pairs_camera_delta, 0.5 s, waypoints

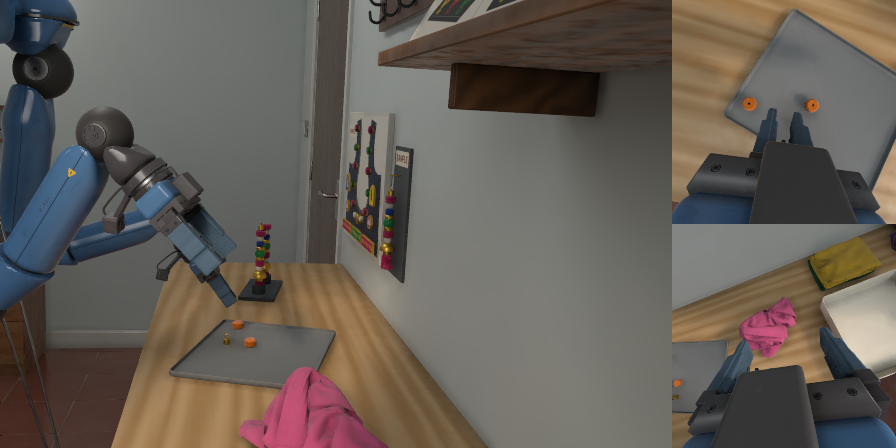R -166 42 908, 67 74 10, -3 16 -99, 94. L -242 168 1464, 51 82 27, 22 18 -96, 21. Camera 515, 5 -99 -16

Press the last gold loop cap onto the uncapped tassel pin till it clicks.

R: position x=+0 y=+0 z=+0 | L: position x=-5 y=+27 z=-35 rotation rx=-0.7 ry=+8.2 rz=+1.4
